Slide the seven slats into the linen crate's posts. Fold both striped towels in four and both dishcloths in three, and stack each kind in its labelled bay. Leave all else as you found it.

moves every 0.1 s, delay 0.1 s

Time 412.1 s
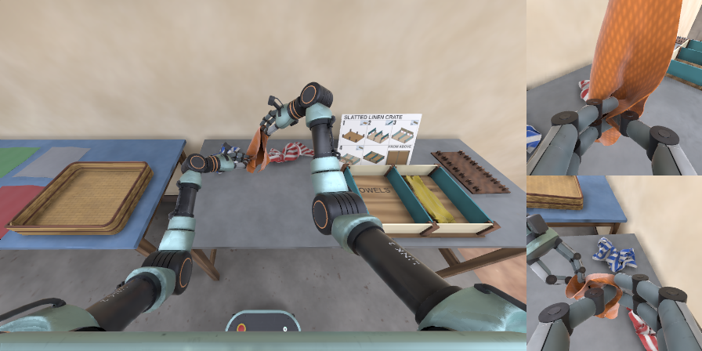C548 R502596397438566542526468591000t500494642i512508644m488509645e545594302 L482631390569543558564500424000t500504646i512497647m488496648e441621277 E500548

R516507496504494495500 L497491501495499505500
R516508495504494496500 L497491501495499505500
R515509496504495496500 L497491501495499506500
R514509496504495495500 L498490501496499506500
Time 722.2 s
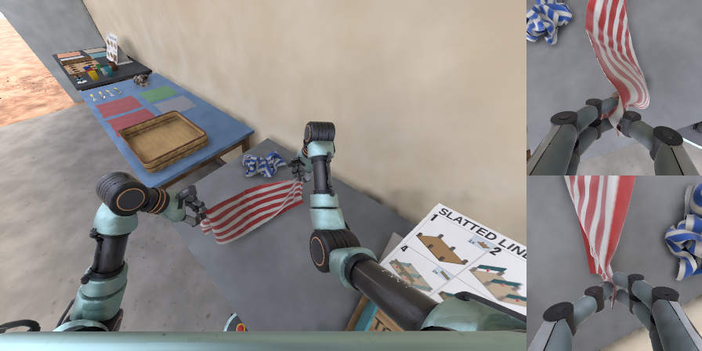C548 R538633367491598518461480590000t500491647i512506647m488508649e544612287 L452623319536588531539516409000t500505645i512496646m488496646e409626248 E500548

R524481493511499504500m500470483 L502494492497499497500
R527482492509499503500 L502495492495499497500
R529483492508499503500 L502495492494499497500
R529486493507499503500 L502496492494500497500
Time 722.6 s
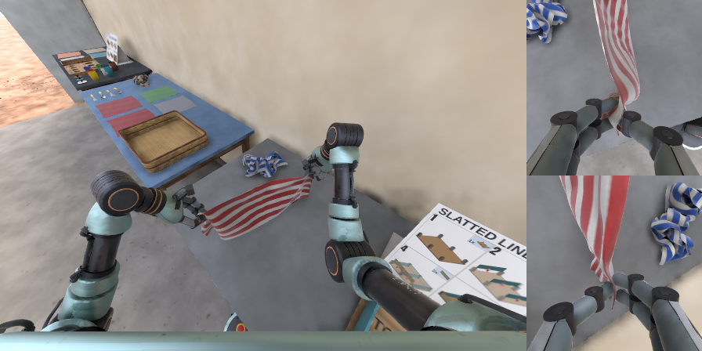C548 R548625365486594532461465585000t500491646i512506647m488508649e554617283 L452621316540588526541509409000t500505645i512496646m488496646e404624248 E500548

R525489493505499503500 L502497493495500498500
R518492494504500502500 L502498495496500498500
R513494496503500502500 L501499496
R507497498 L500499497
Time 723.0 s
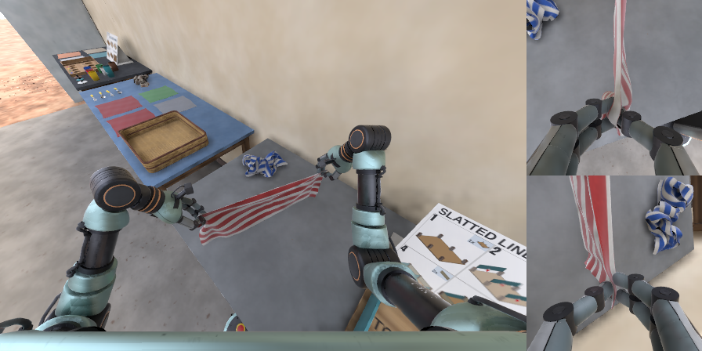C548 R557620363482590539462457582000t500491646i512506647m488508649e568619280 L453620314542588521542501409000t500505645i512496646m488496646e402622250 E500548

L500499498500499500500
hold
L499499499500500500500
hold
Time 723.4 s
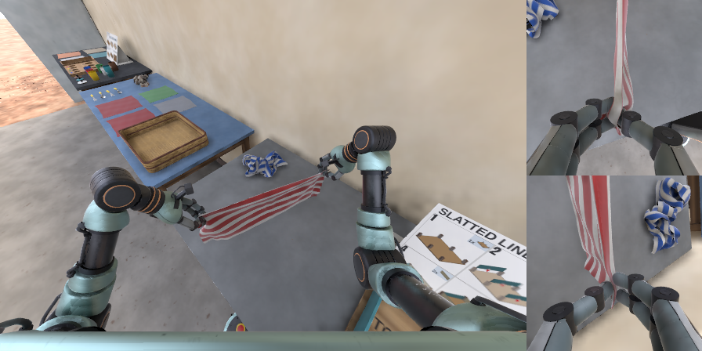C548 R558620362481590540462456581000t500491646i512506647m488508649e572619279 L453620314542588521542501409000t500505645i512496646m488496646e403623250 E500548

hold
hold
hold
hold
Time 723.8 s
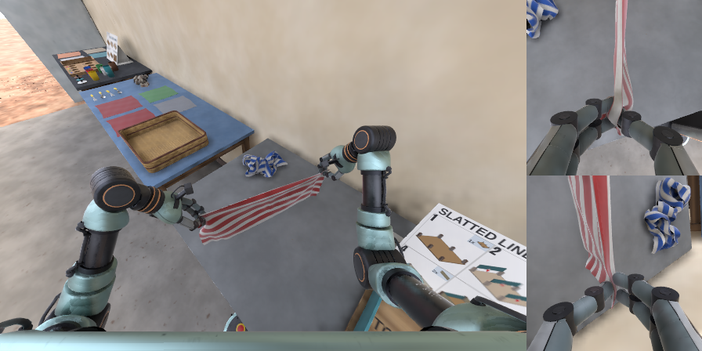C548 R558620362481590540462456581000t500491646i512506647m488508649e572619279 L453620314542588520542501409000t500505645i512496646m488496646e402622250 E500548

hold
hold
hold
hold
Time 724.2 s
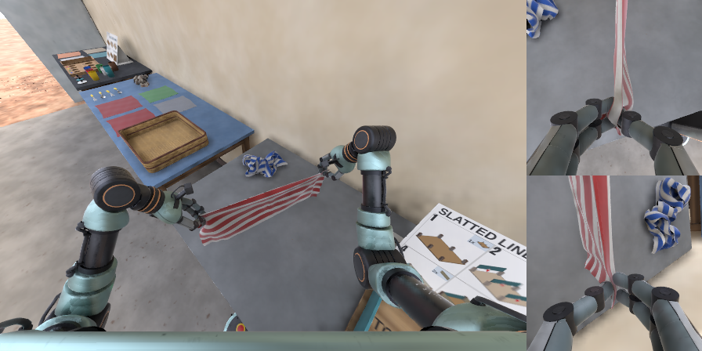C548 R558620362481590540462456581000t500491646i512506647m488508649e572619279 L453620314542588520542501409000t500505645i512496646m488496646e402622250 E500548

hold
hold
B499499500
B492495500
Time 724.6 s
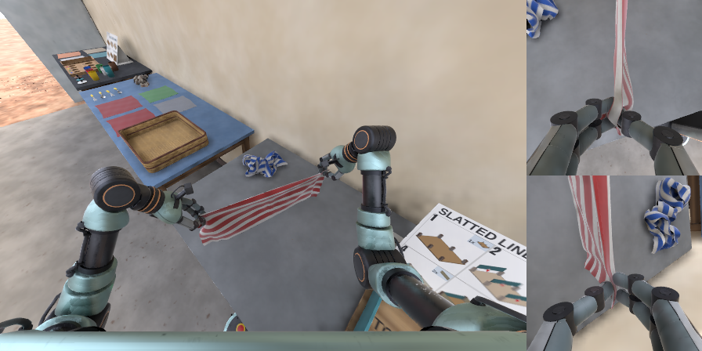C548 R558620362481590540462456581000t500491646i512506647m488508649e572619279 L453620314542588520542501409000t500505645i512496646m488496646e402622250 E500548

B480488500
B468480500
B459473499
B451469499
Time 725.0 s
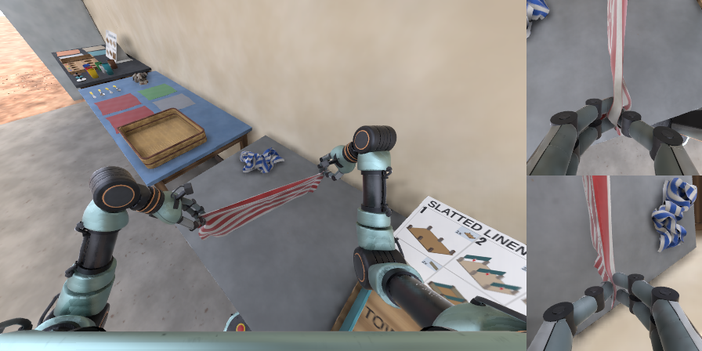C548 R558620362481590539462456581000t500491646i512506647m488508649e571619281 L454620313543588520542500409000t500505645i512496646m488496646e401622251 E500548

B448467499
B448467500
B453470500
B460475500
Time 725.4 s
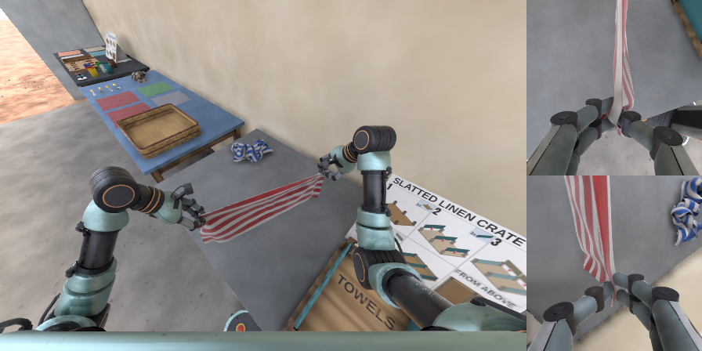C548 R558620362481590540462456581000t500491646i512506647m488508649e571619280 L453620314542588520542501409000t500505645i512496646m488496646e402622250 E500548

B469480499
B481488500
hold
R499501503
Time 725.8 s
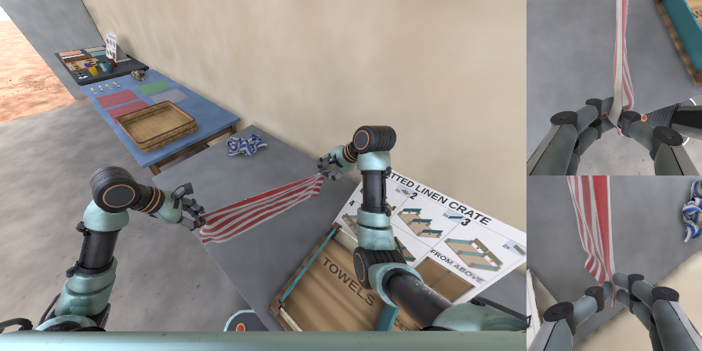C548 R557620363481590540462456581000t500491646i512506647m488508649e571619281 L453620314542588521542501409000t500505645i512496646m488496646e401623251 E500548

hold
hold
hold
hold
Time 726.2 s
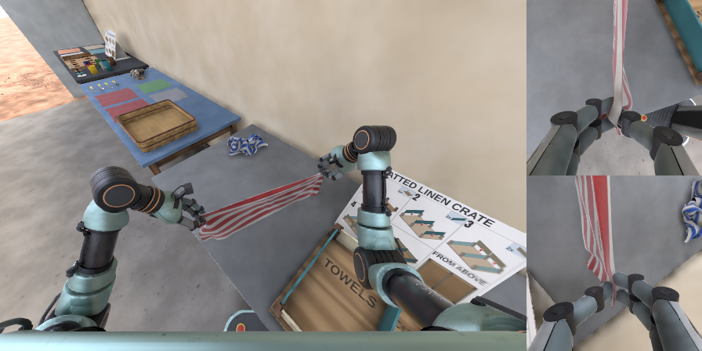C548 R558620362481590539462456581000t500491646i512506647m488508649e572619279 L453620314543588520542500409000t500505645i512496646m488496646e403622249 E500548

hold
hold
hold
hold
